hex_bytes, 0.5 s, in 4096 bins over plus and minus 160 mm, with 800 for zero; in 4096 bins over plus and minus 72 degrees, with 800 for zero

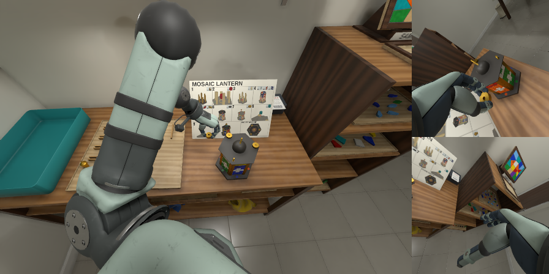R 402 261 81, 1 100 1, 55 -1 84, 81, tips 13 -10 103, 18 89 104, 3 90 105, -11 90 102. L 12 484 378, 0 100 1, -100 0 1, 17, tips 13 -23 105, 21 -51 106, 5 -54 105, -8 -36 46. Base. Head 33 53. Camera 683, 0 80 60, 100 0 0

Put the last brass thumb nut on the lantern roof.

7F7802803800800800000800800800800800800800800800800800800B5C4777FB80A7FF8DCF9A800800800800800800800800800800800800800800800800800
